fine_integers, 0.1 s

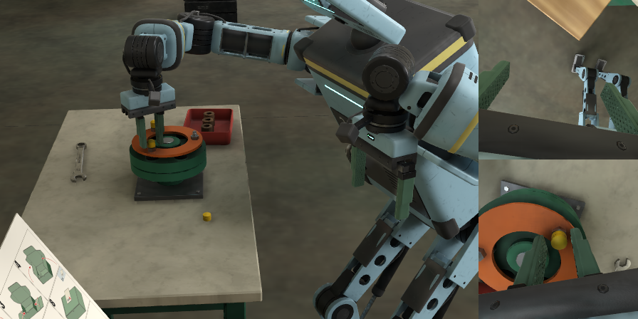R 550 -207 143, 0 -1 -100, 100 9 0, 30. L 362 393 250, 0 0 -100, 0 -100 0, 110. Base. Camera 992 1224 817, -38 -82 -44, -90 43 -2
55049,-20666,14331,21176,23163,-97,2964,36165,39326,24976,31416,4,59,11000,0,0,0

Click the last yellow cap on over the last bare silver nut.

55042,-20663,14936,21172,23168,-103,2965,36152,39322,24975,31416,5,57,11000,2,4,2
